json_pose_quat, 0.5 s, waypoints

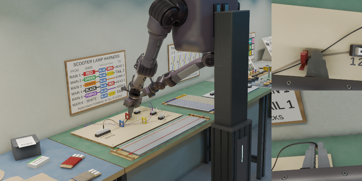R 691 -150 873, 84 11 -53, 13 -99 0, 4. L 586 33 812, 34 5 -94, 13 -99 0, 0. Base. Camera -939 1242 1442, 75 -62 -24, -65 -76 -5
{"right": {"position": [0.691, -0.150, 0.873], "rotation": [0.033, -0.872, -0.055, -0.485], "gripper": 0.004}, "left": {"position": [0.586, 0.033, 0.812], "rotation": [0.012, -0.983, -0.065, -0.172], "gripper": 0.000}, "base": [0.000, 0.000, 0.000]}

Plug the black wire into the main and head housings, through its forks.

{"right": {"gripper": 0.000}, "left": {"position": [0.587, 0.033, 0.812], "rotation": [0.011, -0.983, -0.065, -0.173]}}
